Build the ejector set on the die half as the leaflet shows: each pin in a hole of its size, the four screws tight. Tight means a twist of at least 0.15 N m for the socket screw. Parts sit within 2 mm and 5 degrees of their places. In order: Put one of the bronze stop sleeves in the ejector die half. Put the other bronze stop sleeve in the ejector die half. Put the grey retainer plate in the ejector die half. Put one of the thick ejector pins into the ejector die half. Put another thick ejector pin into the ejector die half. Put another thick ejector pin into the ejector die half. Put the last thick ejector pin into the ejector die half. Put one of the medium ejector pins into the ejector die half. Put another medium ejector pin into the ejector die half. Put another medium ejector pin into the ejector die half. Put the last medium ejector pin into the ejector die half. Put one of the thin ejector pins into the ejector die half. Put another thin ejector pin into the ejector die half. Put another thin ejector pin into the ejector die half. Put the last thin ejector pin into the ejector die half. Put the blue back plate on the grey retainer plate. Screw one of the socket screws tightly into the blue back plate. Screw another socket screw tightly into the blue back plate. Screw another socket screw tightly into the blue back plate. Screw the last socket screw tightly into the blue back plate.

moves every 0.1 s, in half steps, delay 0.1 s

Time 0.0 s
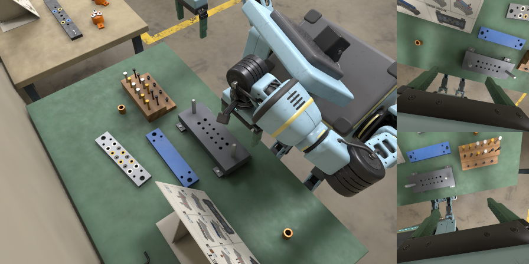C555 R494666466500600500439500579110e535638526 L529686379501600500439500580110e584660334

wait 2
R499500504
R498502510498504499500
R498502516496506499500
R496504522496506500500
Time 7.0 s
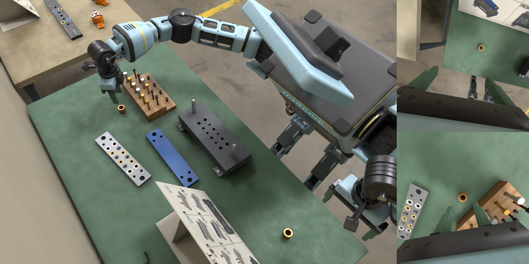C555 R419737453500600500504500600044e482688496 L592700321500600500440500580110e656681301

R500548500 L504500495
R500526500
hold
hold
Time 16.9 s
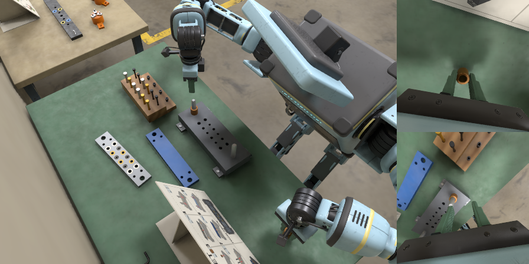C555 R492718450499600500504500600042e493685524 L567749327500600500440500580027e638694297

L500400500
L497402503e493456508
L486412520e474452511
L472428543e454454514
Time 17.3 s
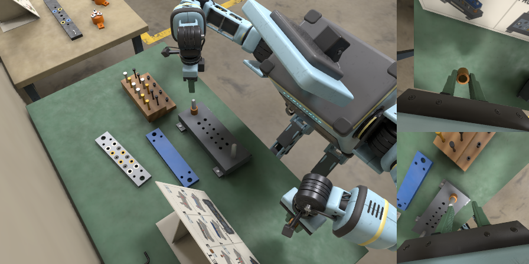C555 R492718450499600500504500600042e493685524 L567729328500600500440500580027e637686298

L461460566e435462517
L450486581
L446500586
L448500587
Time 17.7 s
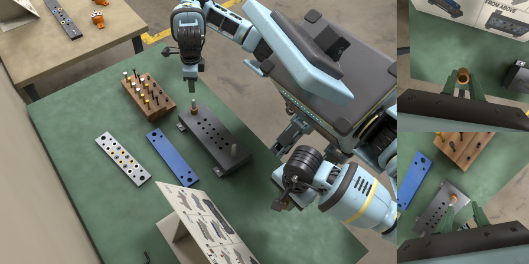C555 R492718450499600500504500600042e493685524 L559719341501600500440501580027e623677302

L447500589
L447500589e421478542
L448500587502500501500e422478549
L449500585e425484552
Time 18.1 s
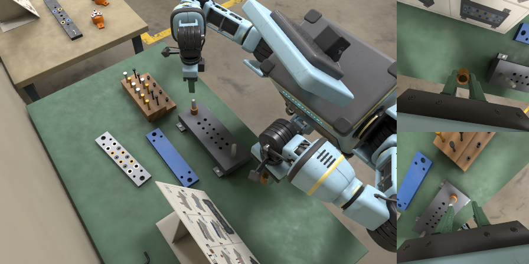C555 R492718450499600500504500600042e493685524 L547719360501600500440501580027e604673310

L448500587e426490557
L448500587e428492562
L451498584e435490565
L457500575e445492562
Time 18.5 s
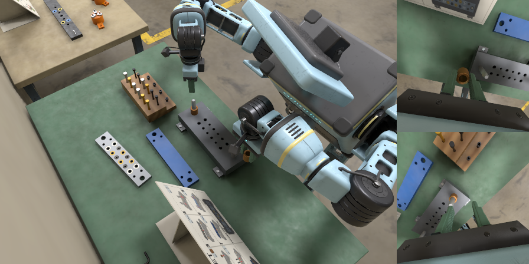C555 R492718450499600500504500600042e493685524 L536719379501600500440501580027e587670323

L468506554e463498543
L481510531
L491508512
hold
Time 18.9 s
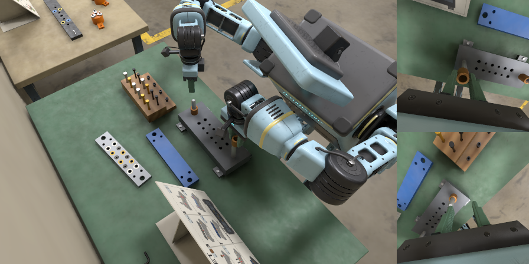C555 R492718450499600500504500600042e493685524 L529720392501600500440501580027e578669334

hold
hold
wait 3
L500502500
L499508497
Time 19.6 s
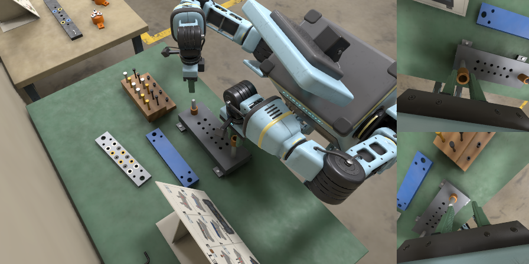C555 R492718450499600500504500600042e493685524 L528720392501600500440501580027e578670334

L499518497
L500526500
L500542500
L502556501
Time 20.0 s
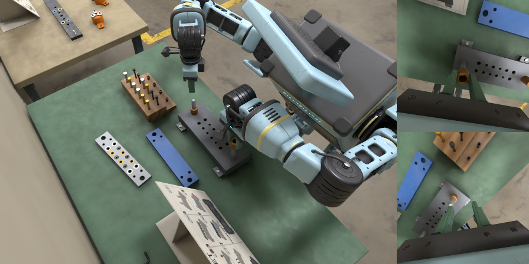C555 R492718450499600500504500600042e493685524 L528725392501600500440501580027e578672333

L502562501502500501500
L501558503e494526493
L501544503e494518498
L501528503e496512500
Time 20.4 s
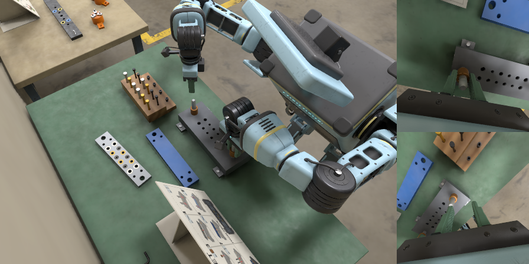C555 R492718450499600500504500600042e493685524 L528738391500600500439500580027e576678332

L502512501e497506501
hold
hold
hold
R487502488500508500532 L501500503500502500515
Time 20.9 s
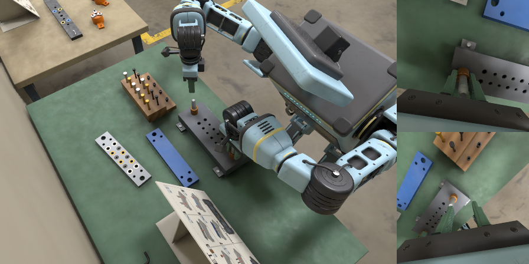C555 R492718450499600500504500600042e493685524 L528741391500600500439500580027e576679332

R470504473500516500500 L501496503
R451506457500524500500 L500478500
R438506445500532500500e480478449 L499456497
R430506438500536500500 L502428494
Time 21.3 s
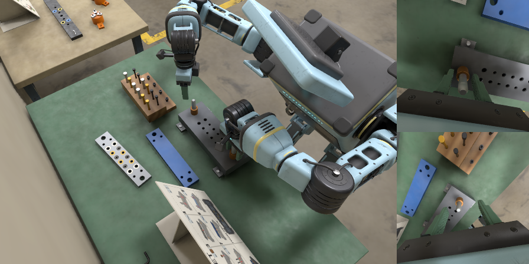C555 R486718444500600500515500599074e491684518 L528739392500600500440500580042e576679332

R428506437499538502500 L510416487
R426508436499538502500 L532432463e542464471
R426508436499538502500 L555464438
R427508434499538502500 L569484424
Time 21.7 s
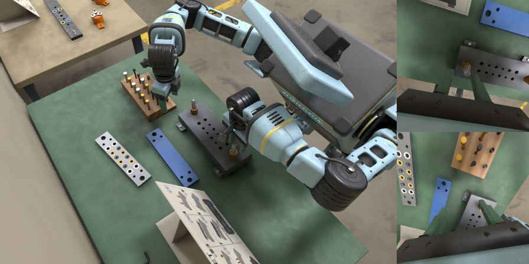C555 R470720431500600500542500591074e486680504 L531724388500600500440500580042e581671329

R427506434499536502500e488488422 L570492420
R428506437499536502500 L570494422
R433506441499534502500 L570496422
R449506456499526502500 L570496422499498497500e591508450
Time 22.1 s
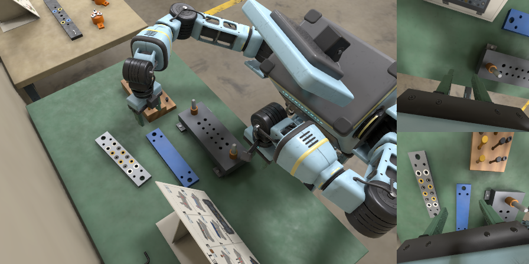C555 R454721417500600500565500576074e483678487 L547721371500600501440499580042e598672314

R465504469499518502500 L572494421
R482500486499510502500 L572494423498500499500
R495500496 L572494423
L570494422
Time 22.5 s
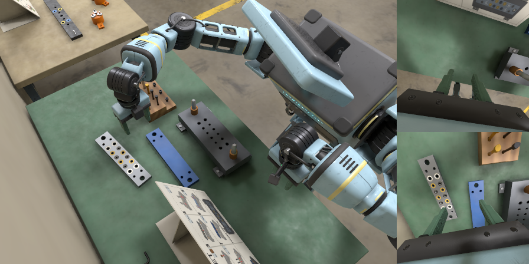C555 R446722410500600500576500565074e483678476 L562720354500600500440500580042e620675304

R500500500 L570496422e603522485
L570496420
L572494423
L569494424499500497500
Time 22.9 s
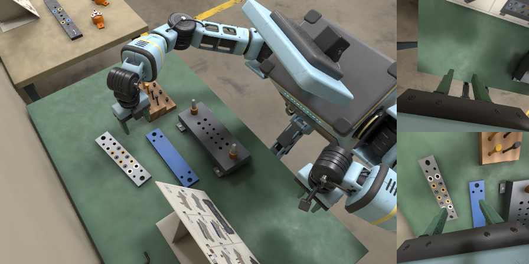C555 R446722410500600500576500565074e483679477 L578719337500600501440499580042e643681300

L566494427
L551494443
L535496460498498499500
L516498481
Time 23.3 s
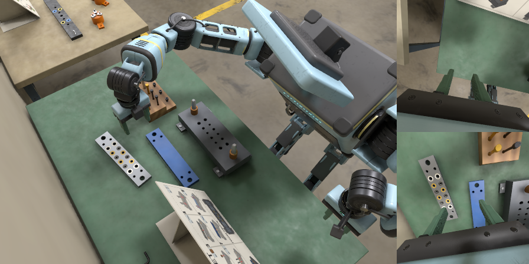C555 R446722410500600500576500565074e483679477 L592717322500600501441499580042e661688301

L505500493
hold
hold
B501499500
B507495504
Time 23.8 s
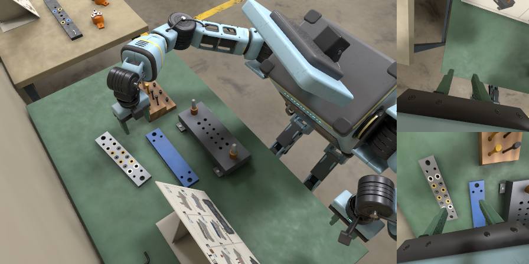C555 R446722410500600500576500565074e483679477 L594717319500600500440500580042e664689301

B518487509
B529480515
B534476517
B532477516
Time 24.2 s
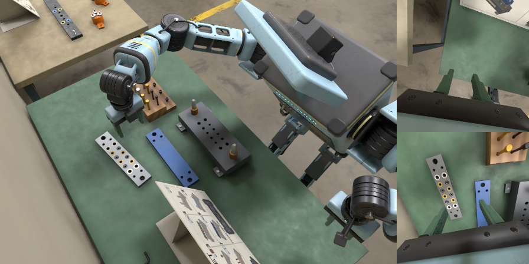C555 R439722405499600500574501567074e473679473 L589717319500600500438500578042e659689302

B525482512
B513491507
hold
hold
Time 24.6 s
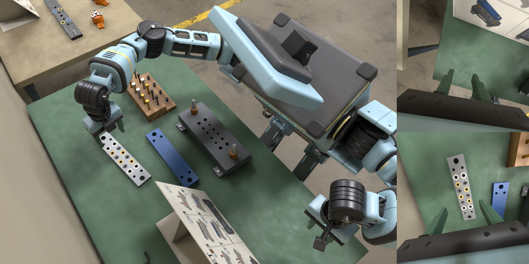C555 R425723398500600500571500570074e458679467 L579717317501600500435500576042e650689303

hold
hold
hold
hold
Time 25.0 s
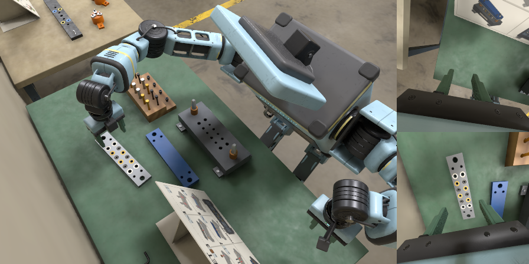C555 R427722398500600500571500570074e459679467 L580717317500600500435500576042e651689303

hold
R502520501
R500542500
R500564500
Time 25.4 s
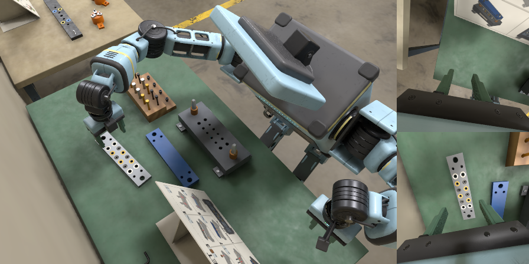C555 R427724398500600500571500570074e459679467 L580717317500600500435500576042e651689303

R503574499
R503566499
R503546499
R500524500
